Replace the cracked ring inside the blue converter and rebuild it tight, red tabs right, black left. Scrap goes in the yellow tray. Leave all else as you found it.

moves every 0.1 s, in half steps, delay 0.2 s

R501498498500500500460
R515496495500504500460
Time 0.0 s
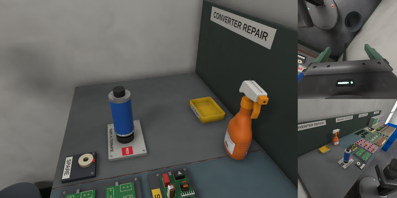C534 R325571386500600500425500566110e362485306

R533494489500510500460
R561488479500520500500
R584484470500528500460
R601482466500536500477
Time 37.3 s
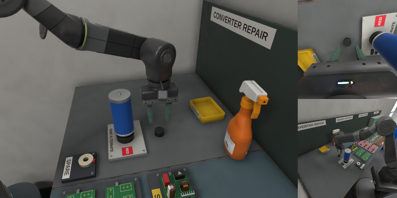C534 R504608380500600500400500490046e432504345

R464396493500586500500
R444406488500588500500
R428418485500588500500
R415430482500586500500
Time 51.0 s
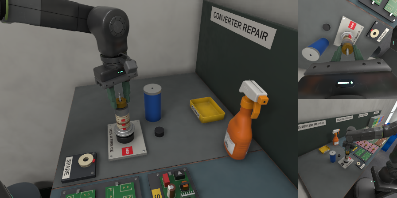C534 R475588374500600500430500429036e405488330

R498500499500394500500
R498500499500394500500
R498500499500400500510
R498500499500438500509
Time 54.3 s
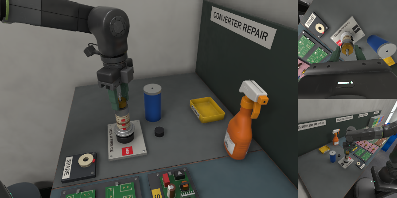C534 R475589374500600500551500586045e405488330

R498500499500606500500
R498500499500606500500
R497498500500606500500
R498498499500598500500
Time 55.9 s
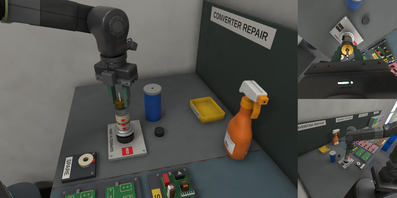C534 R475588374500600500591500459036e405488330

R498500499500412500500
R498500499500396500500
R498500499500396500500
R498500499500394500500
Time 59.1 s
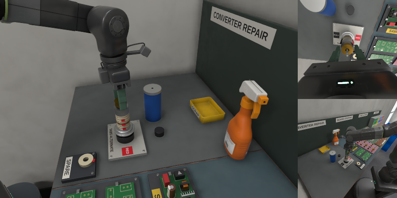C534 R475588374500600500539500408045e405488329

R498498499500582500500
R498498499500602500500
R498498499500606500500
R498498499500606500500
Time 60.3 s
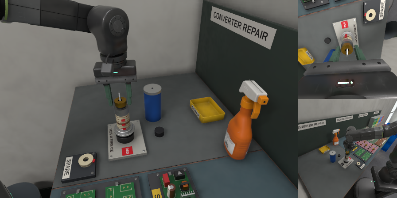C534 R475588374500600500400500503045e405488330

R498500499500606500500
R498500499500606500500
R498500499500606500500
R498498499500606500500
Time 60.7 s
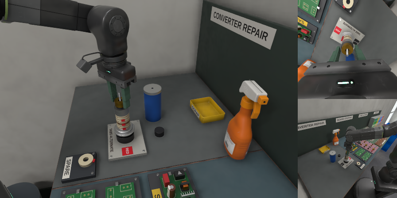C534 R475588374500600500432500573045e405488330

R498498499500604500500
R498498499501604498500
R498498499501606498500
R498498499500606500500
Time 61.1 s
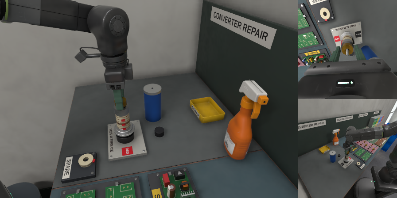C534 R475588374500600500504500600045e405488330

R498500499500606500500
R498500499500606500500
R498498499500606500500
R498498499500606500500
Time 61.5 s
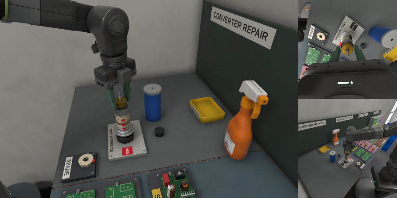C534 R475588374500600500574500567045e405488330

R498500499501606498500
R498500499501606498500
R497498500500598500500
R497498500500562500500
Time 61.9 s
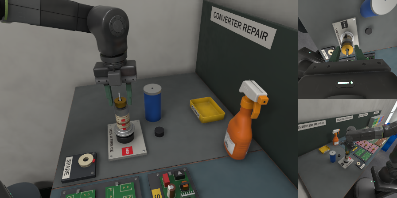C534 R475588374500600500600500494045e405488330

hold
hold
R498498499500500500460
R498498499500500500460
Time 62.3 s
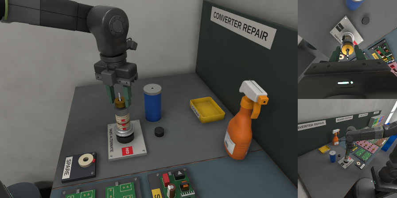C534 R475588374500600500591500458045e405488330

R498498499500500500460
R498500499500500500460
R498500499500500500490
R498500499500500500490
R498500499500500500490
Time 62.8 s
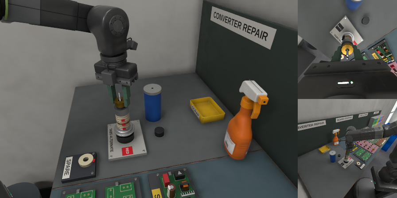C534 R475588374500600500591500458036e405488330

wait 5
R498500499500456500500
R498500499500412500500
R498500499500394500500
R498500499500394500500
R498500499500394500500
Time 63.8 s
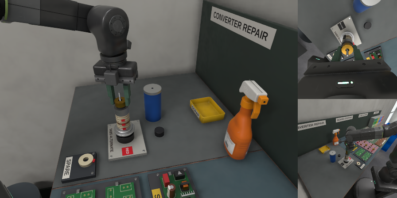C534 R475588374500600500599500489036e405488330

R498500499500394500500
R498500499500394500500
R498500499500394500500
R498500499500394500500
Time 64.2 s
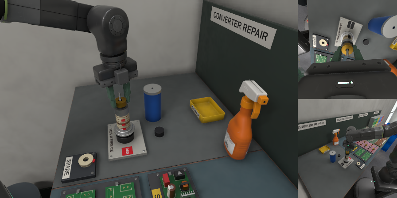C534 R475588374500600500578500563036e405488329

R498500499500394500500
R498500499500394500500
R498500499500394500500
R498500499500394500500
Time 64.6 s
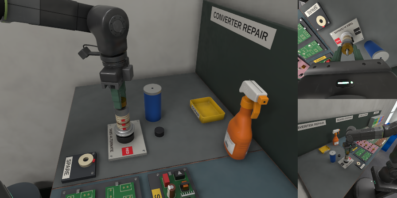C534 R475588374500600500510500600036e405488329

R498500499498394499500
R498500499498394499500
R498500499500394500500
R498500499500394500500
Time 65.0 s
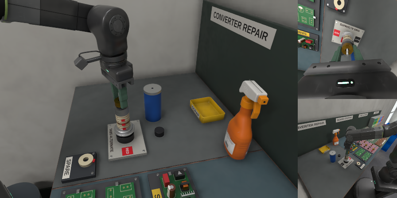C534 R475588374500600500436500577036e405488329

R498500499498394499500
R498500499500394500500
R498500499500394500500
R498500499501394498500
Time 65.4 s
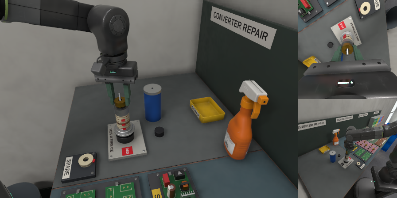C534 R475588374500600500400500509036e405488330

R498500499501394498500
R498500499500394500500
R498500499500394500500
R498500499501394498500
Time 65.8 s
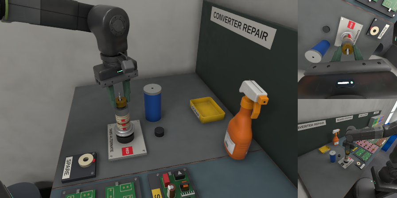C534 R475588374500600500424500435036e405488330

R498500499501394498500
R498498499500394500500
R498498499500402500510
R498498499501438498500
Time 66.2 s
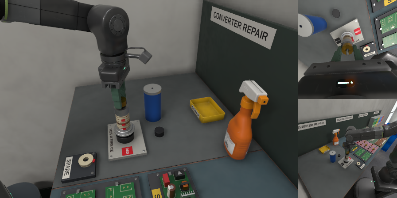C534 R475588374500600500493500400036e405488330

hold
R498500499500496500500
hold
hold
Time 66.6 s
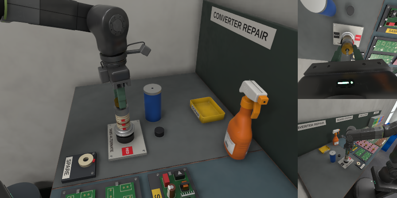C534 R475588374500600500539500408036e405487329

R498498499500508500500
R498498499500544500500
R498498499500584500500
R498498499500602500500
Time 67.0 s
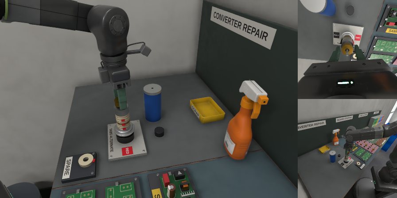C534 R475588374500600500537500407046e405488330

R498498499500606500500
R497500500501606498500
R497500500501606498500
R498498499500606500500
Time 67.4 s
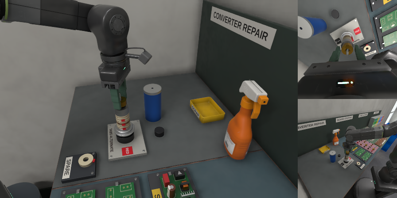C534 R475588374500600500460500408046e405488329

R498498499500606500500
R498500499500606500500
R498498499500606500500
R498498499502606501500
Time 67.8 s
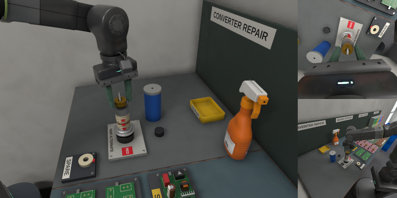C534 R475588374500600500411500455046e405488329

R498500499502604501500
R498500499500604500500
R498498499500606500500
R498498499500606500500
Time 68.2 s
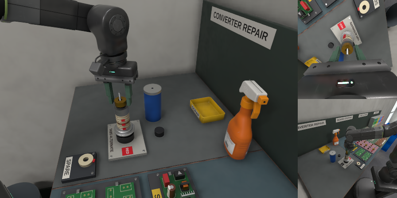C534 R475588374500600500405500532046e405488329

R498498499500606500500
R498500499500606500500
R498500499500606500500
R498498499500606500500
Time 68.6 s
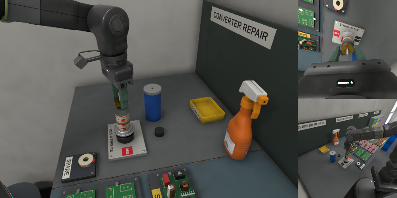C534 R475588374500600500456500590046e405488329

R498498499500606500500
R497498497500606500500
R498500499501606498500
R498500499501606498500
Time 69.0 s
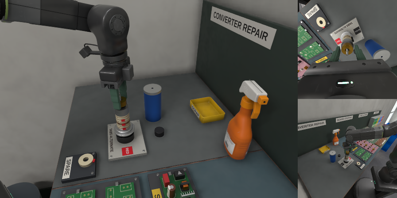C534 R475588374500600500533500594046e405488330

R497498500500606500500
R497498500500606500500
R498498499500606500500
R498500499500606500500
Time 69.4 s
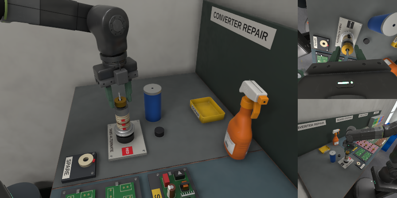C534 R475588374500600500591500542046e405488330

R498500499501598498500
R498498499501560498500
R498498499500522500500
R498498499
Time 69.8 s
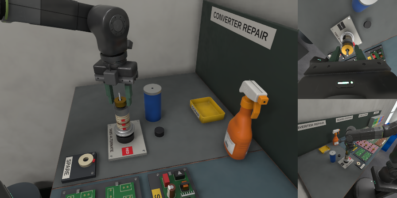C534 R475588374500600500594500467046e405488330

R498500499500500500460
R498498499500500500460
R498498499500500500460
R498498499500498500463
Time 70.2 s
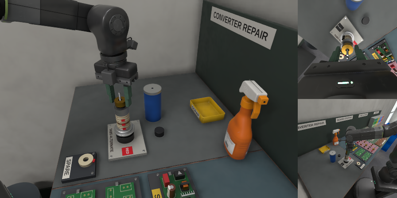C534 R475588374500600500591500458046e405488330

hold
hold
R498498499501456498500
R498498499500412500500
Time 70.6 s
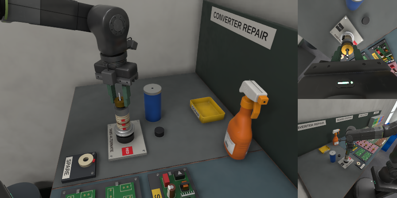C534 R475588374500600500591500459036e405488330

R498498499500396500500
R498498499500396500500
R498498499500394500500
R498498499500394500500
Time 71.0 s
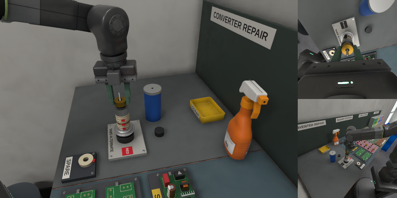C534 R475588374500600500600500509036e405488329

R498498499500394500500
R498498499500394500500
R498498499500394500500
R498498499500394500500
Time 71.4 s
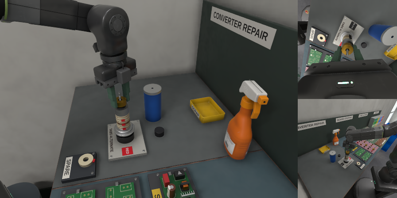C534 R475588374500600500564500577036e405488329

R498498499500394500500
R498498499500394500500
R498498499500394500500
R498498499500394500500
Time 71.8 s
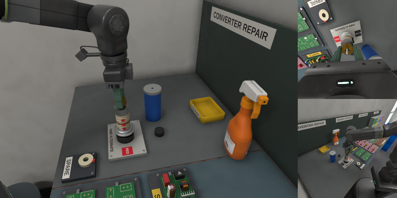C534 R475588374500600500490500600036e405488329

R498498499500394500500
R498498499500394500500
R498498499500394500500
R498498499500394500500
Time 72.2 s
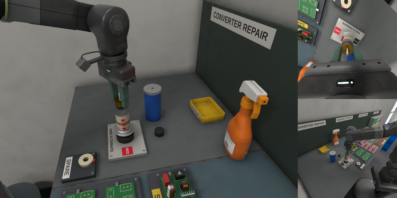C534 R475588374500600500417500555036e405488329

R498498499500394500500
R498496499500394500500
R498496499500394500500
R498496499500394500500
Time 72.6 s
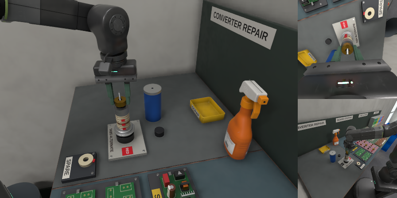C534 R475588374500600500401500489036e405488329

R498494499500394500500
R498494499501394498500
R498494499500394500500
R497496497500394500500
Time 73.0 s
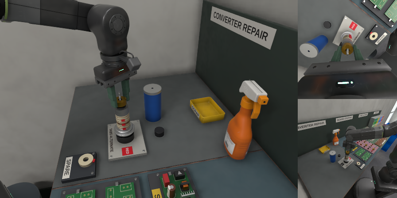C534 R475587374500600500438500422036e405488329

R498496499500394500500
R498496499500402500500
R498498499500438500500
hold
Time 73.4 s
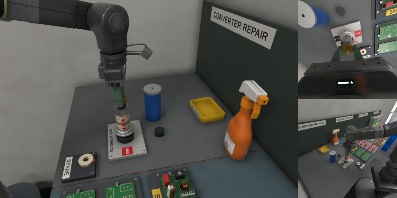C534 R475586374500600500512500401036e405487329

hold
R497498497500500500500
hold
R498494499
R498480499501506498500
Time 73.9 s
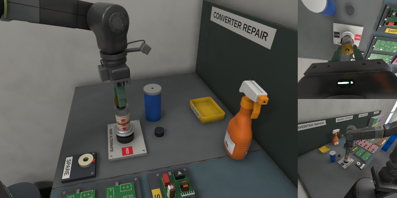C534 R475586374500600500539500408036e405487329

R498462499501510498500
R498446499500516500500
R494442500499520502500
R476448500500528500500
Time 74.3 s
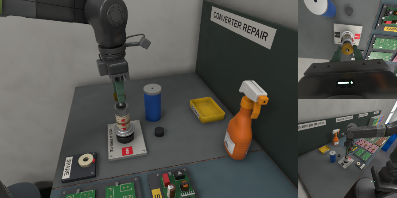C534 R475581374500600500534500406036e403487328

R453462502500534500500
R432504502500540500500
R421548503500544500500
R421570503500546500500
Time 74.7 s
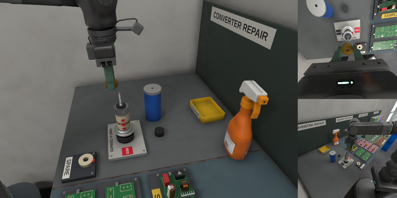C534 R468572374500600500512500401036e398485324

R425574504502546501500
R434580503502546501500
R443588501500546500500
R459596502500544500500
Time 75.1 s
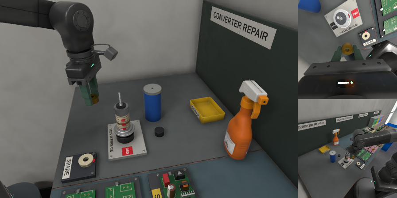C534 R452587375500600500478500402036e392484321

R475600502500542500500
R487600499500540500500
R496594499502534501500
R498574499502522501500
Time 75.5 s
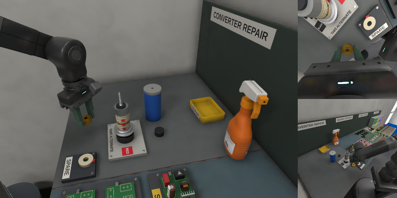C534 R444609376500600500448500415036e394485328

R500548497500510500500
R498522499
hold
hold
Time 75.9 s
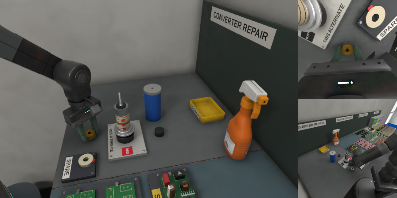C534 R444623376500600500436500423036e402490340

hold
R500504497
R501510498
R500512500
R498512499
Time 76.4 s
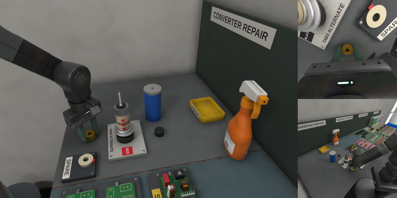C534 R444624376500600500436500423036e402490341

hold
hold
hold
R500500500500500500512
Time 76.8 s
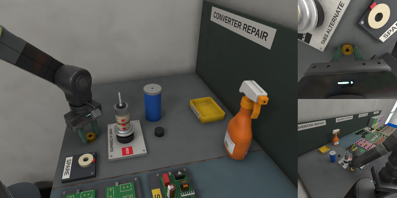C534 R444626376500600500436500423036e403491342

hold
hold
hold
hold
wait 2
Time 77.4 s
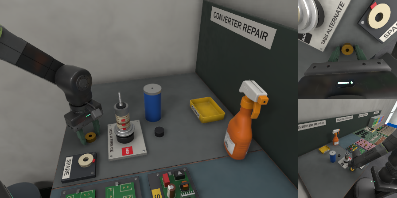C534 R444626376500600500436500423048e404491343

hold
R498480499
R500458497500502500511
R500434497498508496500
R500418497494514492500
R501404496491520489500
R502396494488526490500
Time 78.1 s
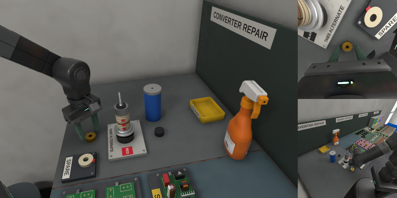C534 R444618376501600499434500425048e399488337

R504394495486530488500
R510396495484530488500
R525400495484530488500
R544406495482532490500
